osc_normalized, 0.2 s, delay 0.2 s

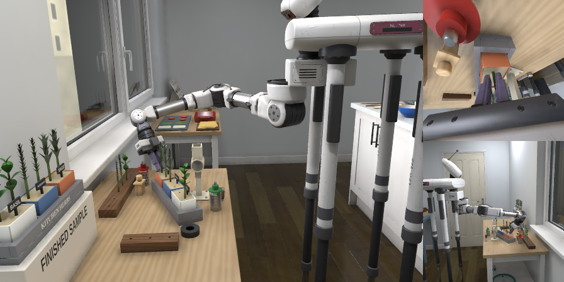R 722 -45 98, -46 34 -82, -59 -80 0, 10. Base. Camera 320 1207 539, 15 -96 -25, -99 -15 -3

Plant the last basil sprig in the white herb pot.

[0.094, -0.066, 0.122, 0.000, 0.000, -0.007, 0.81, 0.000, 0.000, 0.000]
